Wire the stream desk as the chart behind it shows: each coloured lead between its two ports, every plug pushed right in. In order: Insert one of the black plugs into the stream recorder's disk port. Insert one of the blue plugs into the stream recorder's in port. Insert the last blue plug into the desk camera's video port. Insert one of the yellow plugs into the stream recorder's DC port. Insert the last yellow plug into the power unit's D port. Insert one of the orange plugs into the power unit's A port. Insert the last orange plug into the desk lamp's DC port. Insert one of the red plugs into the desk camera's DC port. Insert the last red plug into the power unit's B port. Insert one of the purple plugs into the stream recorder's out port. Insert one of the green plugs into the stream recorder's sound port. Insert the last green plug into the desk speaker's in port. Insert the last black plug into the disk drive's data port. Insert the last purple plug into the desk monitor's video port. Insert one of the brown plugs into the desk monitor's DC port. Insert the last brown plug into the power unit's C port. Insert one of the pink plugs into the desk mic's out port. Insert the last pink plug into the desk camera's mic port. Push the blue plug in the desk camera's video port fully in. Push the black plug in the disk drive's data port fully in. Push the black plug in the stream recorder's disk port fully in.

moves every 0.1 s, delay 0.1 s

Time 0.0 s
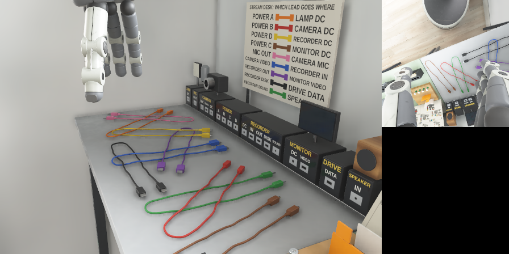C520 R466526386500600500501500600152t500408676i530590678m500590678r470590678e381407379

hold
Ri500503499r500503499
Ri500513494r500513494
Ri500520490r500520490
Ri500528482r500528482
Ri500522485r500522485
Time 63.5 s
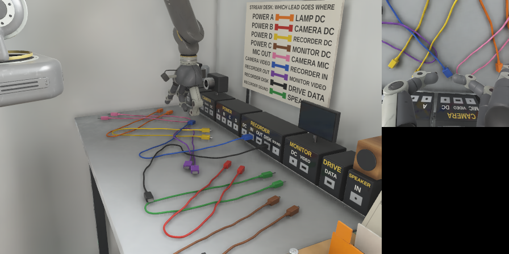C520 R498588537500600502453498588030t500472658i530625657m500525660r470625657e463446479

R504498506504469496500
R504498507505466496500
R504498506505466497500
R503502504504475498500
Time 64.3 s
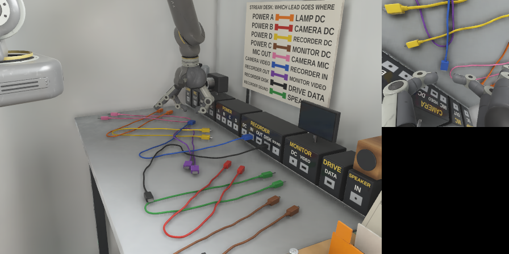C520 R500589541502599512407497538030t500472658i530625657m500525660r470625657e470448471

hold
R499505498499500501500
R498510496499498501500
R498515495499497502500
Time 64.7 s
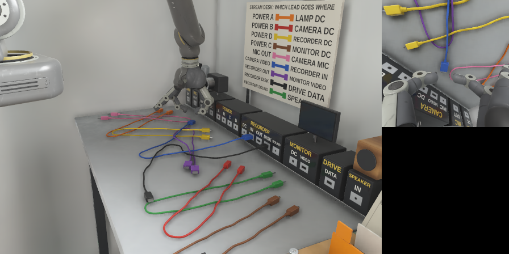C520 R500591540501599512407497537030t500472658i530625657m500525660r470625657e470450471

R497517494498497502500
R498516496
R499515498499499500500
R500510500
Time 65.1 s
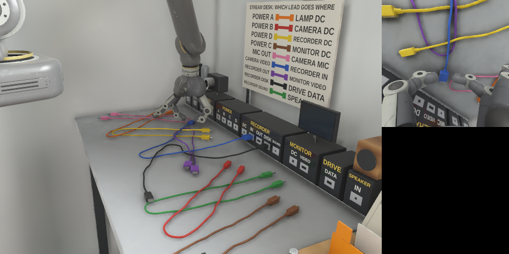C520 R499598538499600510406496534030t500472658i530625657m500525660r470625657e472454472

R500506500
hold
hold
R499500500t500504500m500496500
Rm500495500
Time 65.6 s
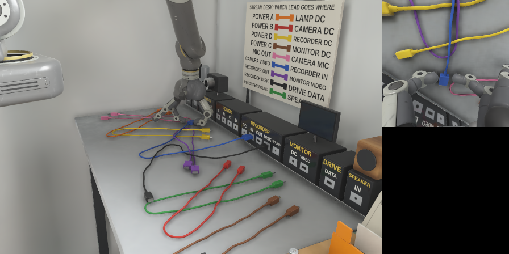C520 R499600538499600509406496534030t500472658i530625657m500525660r470625657e473456473

Rt500504500m500495500
Rt500504500m500495500
Rm500495500
Rt500503500m500495500
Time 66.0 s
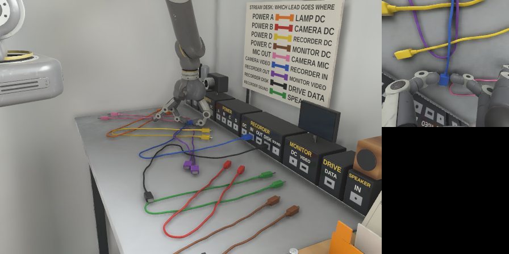C520 R499600538499600509406496534020t500477658i530625657m500520660r470625657e473456473

Rt500500498m500497498r500499501
Rt500504497i500496503m500491495r500495504
Rt500508494i500492506m500486491r500493506
Rt500510495i500492507m500485492r500493506
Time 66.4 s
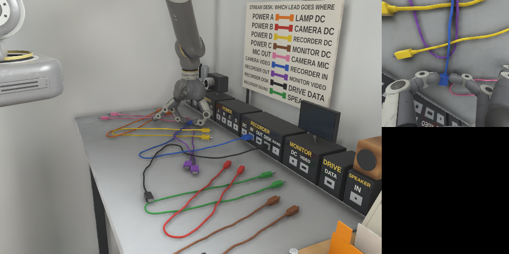C520 R499600538499600509406496534018t500477658i530624658m500518660r470624658e473456473

Rt500511495i500492506m500485492r500492506
Ri500492506m500485493r500492506
Ri500492506r500492506
Ri500492505r500492505
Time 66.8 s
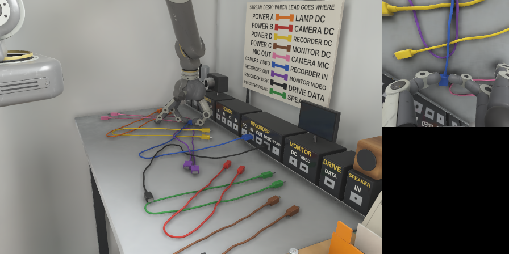C520 R499600538499600509406496534015t500478657i530614666m500517659r470613666e473456473

Ri500492505r500492505
Ri500492505r500493504
Ri500492505r500492504
hold
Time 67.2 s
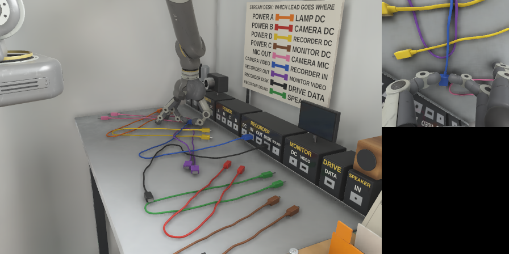C520 R498600538498600509406495534015t500478657i530611668m500517659r470605672e473456473

Ri500492505r500494503
Ri500492505r500493503
R502500499
R502498499
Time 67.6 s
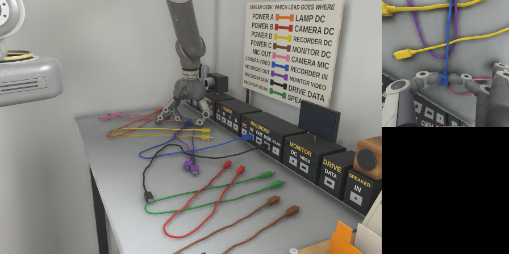C520 R498600538498600510406495534015t500478657i530609669m500517659r470601673e474456473

R501494500
R500489500
R500484500i500496502r500498501
R500480501500502499500
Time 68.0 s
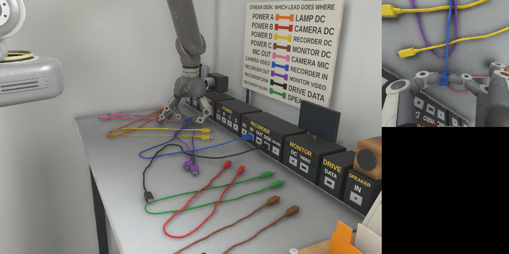C520 R499596538499600509406496534015t500478657i530602673m500517659r470596676e472452471

R501480507500512499500
R500483514500522498500i500497501
R499491519500528497500
R500498521500532496500
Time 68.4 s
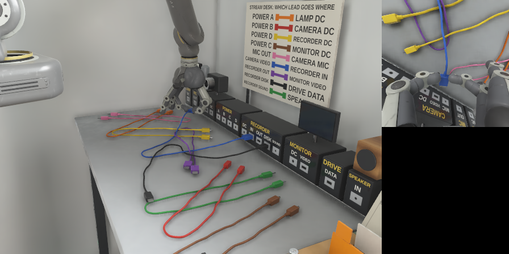C520 R499588542504599510416498555015t500478657i530599675m500517659r470594676e465447477

R503503521499532496500i500496501
R506506520499528497500
R509510515499517498500
R512511509500507499500
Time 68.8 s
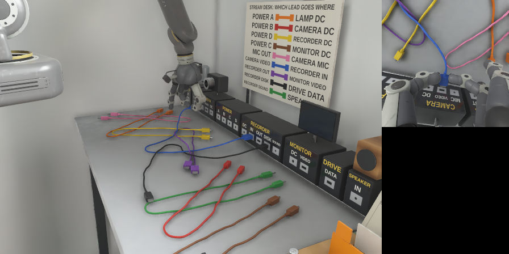C520 R501590551512599505449502586015t500478657i530594676m500517659r470594676e458451490

R510509505500502499500
R506505502
R502502501
hold
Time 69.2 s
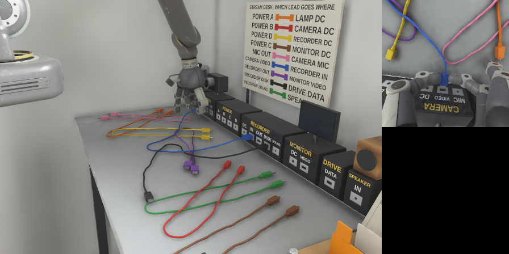C520 R505593553513599504452503588015t500478657i530594676m500517659r470594676e459454491

hold
hold
hold
R502500501502500500500
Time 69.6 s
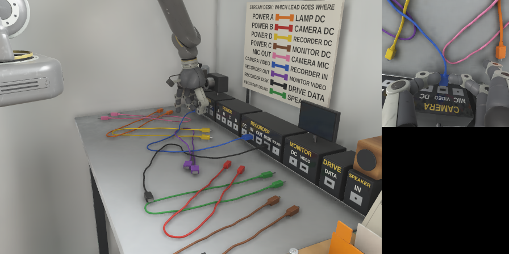C520 R505593553513599504452502587015t500478657i530594676m500517659r470594676e459454491

R504500502503500501500
R505500502503499501500
R505500503502500501500
R505500503
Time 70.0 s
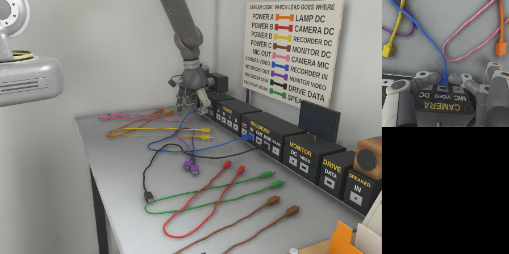C520 R506593554512599508451499587015t500478657i530594676m500517659r470594676e461455490

R505500503
R505500502
R505499502
hold
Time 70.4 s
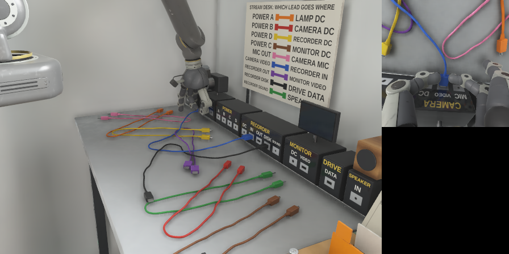C520 R508593555512599508451498587015t500478657i530594676m500517659r470594676e462456489

hold
R505499502500499501500t500511494m500482491
R507499502t500512494m500481490
R508499503500498501500
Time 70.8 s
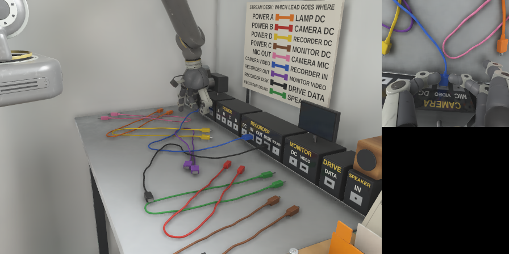C520 R508593555512599509450498587015t500478657i530594676m500516659r470594676e462456489

R510499503500497501500
R511499503m500480489
R511499504499498502500
hold
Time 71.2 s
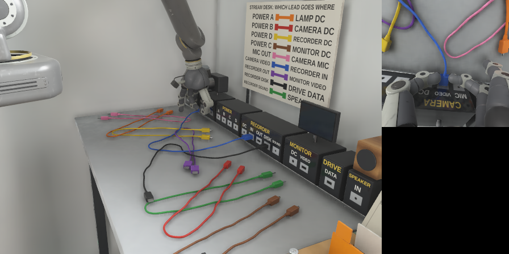C520 R508594555513599510447499585015t500478657i530594676m500516659r470594676e463456489

hold
hold
hold
R505499502
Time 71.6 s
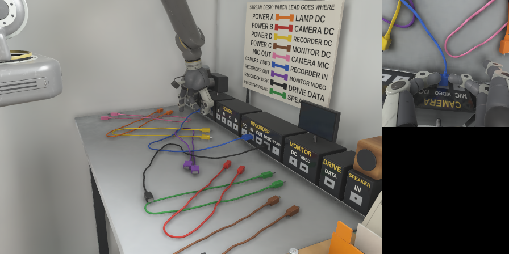C520 R509594555514598510447499585015t500478657i530594676m500516659r470594676e463456489

R501499500t500509496m500485493
R500499500t500503499m500495498
Rt500499500m500501500
Rt500498500m500502500
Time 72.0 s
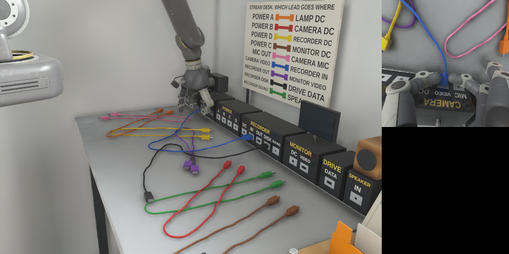C520 R508593555513599510447498585017t500477658i530594676m500517660r470594676e463455489

Rt500497499m500503499
Rt500497499
Ri500502499m500503500r500502499
Rm500502500
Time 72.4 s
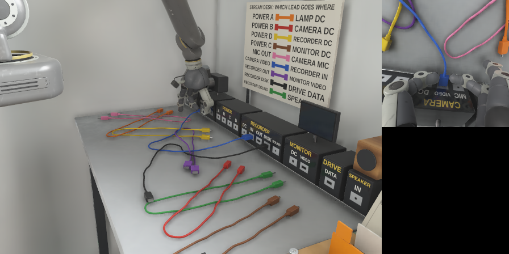C520 R508593555512599510447498585023t500474657i530594676m500520659r470594676e463455488

R502500500t500500501i500511495m500502501r500511494
R499500499498502503500t500501501i500516492r500517491
R496500498497504504500i500521488m500501501r500517490
R494501497496505504500i500518488r500515490
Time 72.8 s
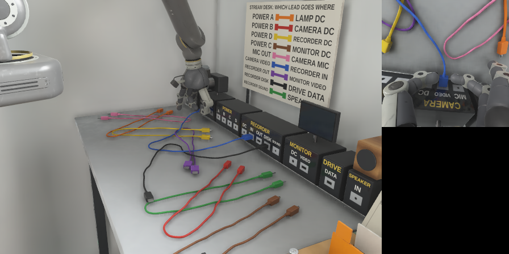C520 R507593555511599509448498586024t500474658i530606670m500522660r470607670e463456488

R493501497496505504500i500512491m500501500r500513491
R495501498i500507494m500501500
Ri500505496r500507495
hold
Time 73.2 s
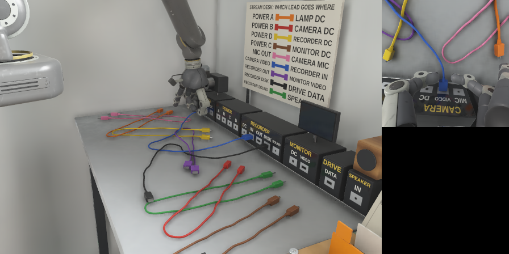C520 R505594553508600504453500588025t500475658i530622659m500523660r470623659e462457490

Rt500505500i500502498m500495500r500502498
hold
Rt500505500
Rt500504500m500495500
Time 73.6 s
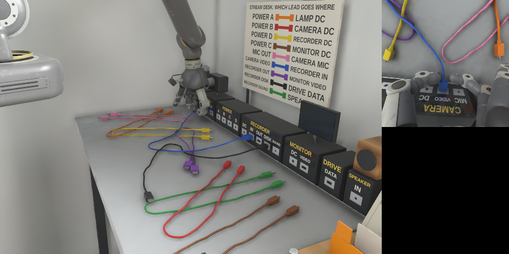C520 R505594553507600504453500588016t500479658i530621661m500518660r470624657e462457490

Ri500504496m500495500
Rt500503500m500495500
Rt500504500m500495500
Rt500504500m500495500
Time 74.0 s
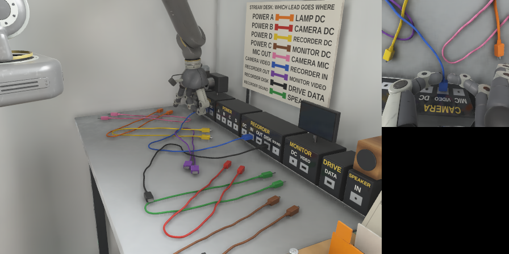C520 R505594553507600504453500588008t500482658i530620661m500513660r470624657e462457490

Rt500504500m500495500
Rt500504500m500495500
Rt500501499
Rt500503498i500504496m500495498r500499501
Rt500504498i500502498m500495497r500495504
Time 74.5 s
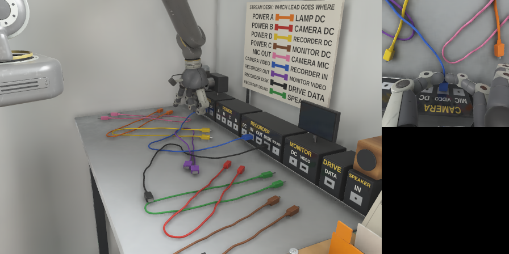C520 R505594553507600504453500588001t500485659i530620661m500509661r470624657e462457490

Rt500504498i500501499r500494505
R500499501i500501500m500495497r500494505
R500497501i500501499r500494505
R502496501
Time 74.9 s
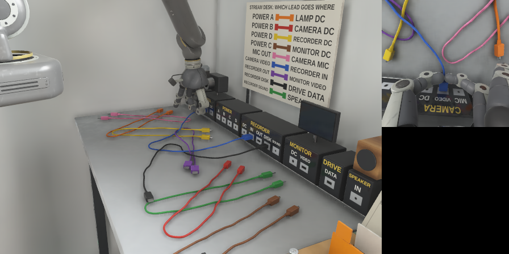C520 R505594554507600504453500588000t500485658i530618663m500508660r470619661e462457490

R503497502i500499501
R505498503i500497502
R507499503i500497502
R508499503i500500499
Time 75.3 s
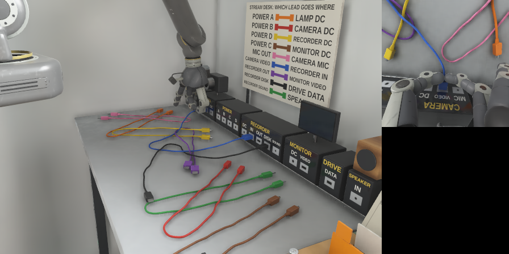C520 R505593554507600504453500588000t500485658i530617664m500508660r470615665e463457490

R509500504i500499500r500500499
R509500504
hold
R508499503
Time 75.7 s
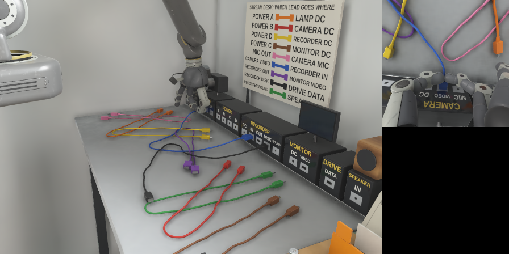C520 R506593554508600504454500589000t500485658i530615664m500508660r470614665e462457490

hold
hold
R504499501
R501499500r500501500
R501499500t500500499i500503499m500500499r500503498
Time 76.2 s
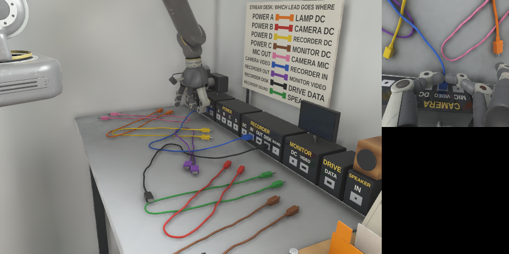C520 R506593554508600505454500589000t500485658i530615664m500508660r470615664e462456490

Rt500494500i500506496m500509500r500506496
Rt500490501i500508493m500514500r500508494
Rt500490500m500514501r500507494
R501500499t500491500
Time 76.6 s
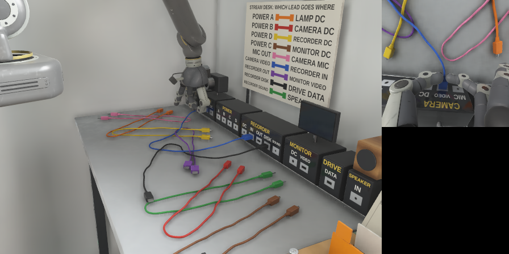C520 R506592554508600505453500588009t500482658i530619662m500514659r470621660e462456490

Ri500505496
Rt500498500m500501500
Rt500501500r500503497
Rt500501500i500504496r500503497
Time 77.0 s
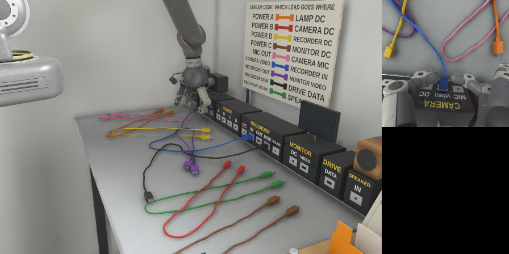C520 R506592554508600504453500588026t500474658i530622660m500523660r470620661e462456490

Rr500503497
R499498500r500503497
R497495499i500504496r500503497
R492489496r500503497
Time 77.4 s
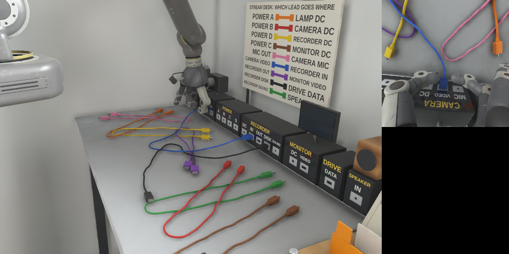C520 R506592554508600504453500588025t500475658i530621660m500523660r470617663e462456490

R487485492500501500500
R485486484500503500500r500505496
R486490475500506500500i500503497r500509492
R497495465501510500500t500502499i500502498m500496498r500508493
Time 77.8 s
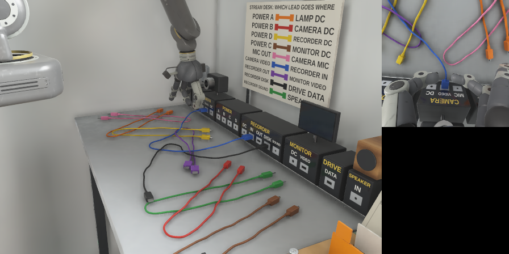C520 R500586547509600504458500591025t500475658i530621660m500523660r470619662e458446485

R508499458501513500500t500502500i500503497m500498500r500506494
R514502455501514500500t500503499i500503497m500496498r500504497
R514502455501515500500t500505498i500499500m500493497r500499500
R514501456501515500500t500500501i500503497m500501501r500505496
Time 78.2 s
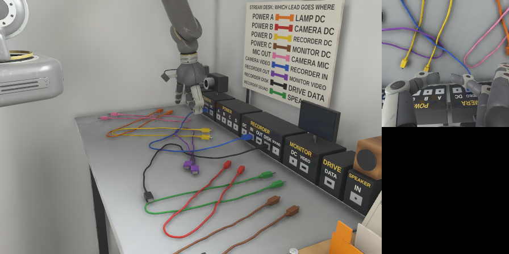C520 R504586530510599505475498597020t500477657i530620661m500520659r470621660e458441479

R514502455500514500500i500503497
R514502456500514500500i500504497m500504502
R512503460501514499500
R508505471501509499500
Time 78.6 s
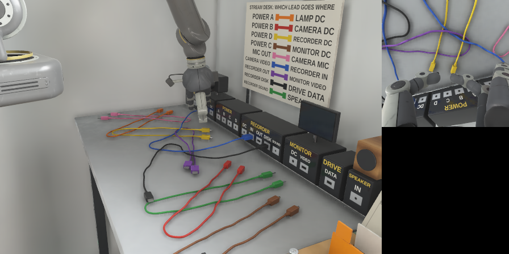C520 R510587508512599504500496600021t500477658i530619662m500521660r470625657e460436469

R505506484500505500500i500505496
R503505494i500505496
Ri500504496
hold
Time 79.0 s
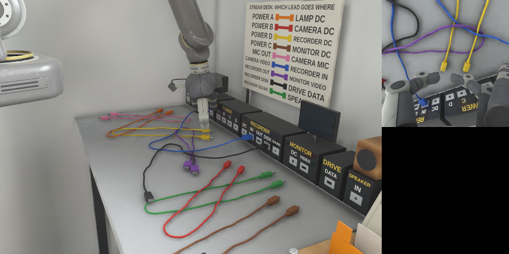C520 R512589504512599503505496600021t500476658i530623659m500521660r470625657e462437468

Ri500502498
R499501500i500503497
R498505500500501500500
R497510501i500505496
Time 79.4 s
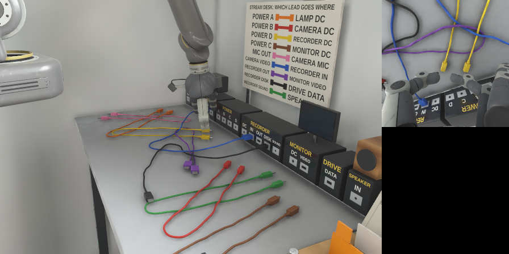C520 R511590504512599503505496600021t500476658i530621660m500521660r470625657e462438469

R496516501499502500500
R495519501499502499500i500504496
R497518501500501499500i500501499
R498515500
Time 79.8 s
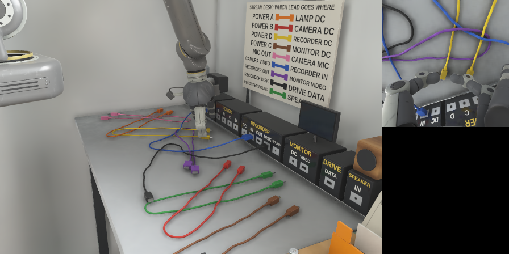C520 R510597505512599502507497600021t500476658i530625657m500521660r470625657e463441473

R500511499
R500506500
R500502500
hold
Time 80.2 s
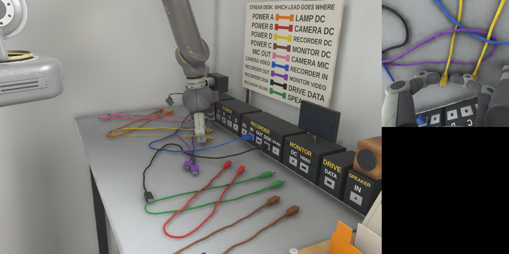C520 R510600504513599502508497600021t500477657i530625657m500521660r470625657e464444475

Rt500504500m500496500
Rm500495500
hold
Rt500503500m500495500
Rt500503501m500495500
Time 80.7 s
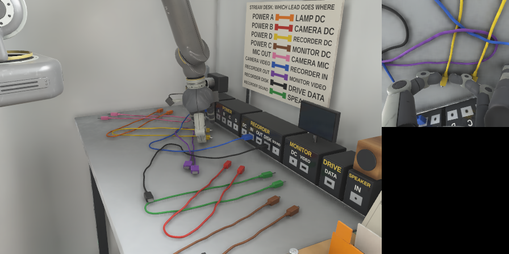C520 R510601504513599502508497600013t500480657i530625657m500516660r470625657e464445475

Rm500495500
Rt500501499i500497502m500495497r500498502
Rt500505496i500494506m500489493r500494505
Rt500508495i500493506m500484490r500493506
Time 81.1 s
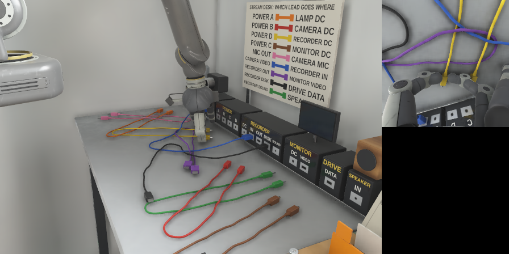C520 R510600504513599502508497600010t500481657i530623658m500514660r470624657e464445475

Ri500492506m500486491r500493506
Rt500509496i500492506m500485492r500492506
Rt500510496i500492506r500492506
R500501499i500492506r500492506
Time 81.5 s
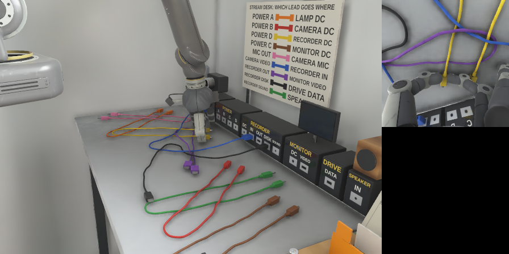C520 R510601505513599503508496600008t500482657i530618662m500513659r470615665e465445475

Rr500492505
R500500499m500484492r500493505
R500498499i500492506r500496502
R500493499i500492506r500496502
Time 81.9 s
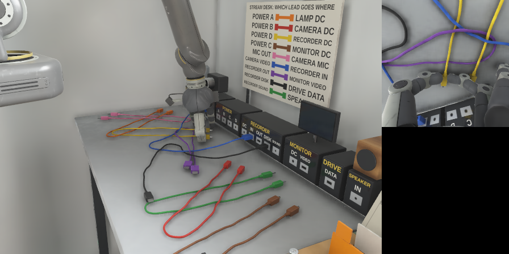C520 R510600505513599503508496600007t500482657i530617663m500513659r470608670e465444474

R500489499t500509495i500492505m500484491r500500499
R500484500499500500500i500492505r500504497
R501480500499498500500i500492505
R508479493498491502500i500492505
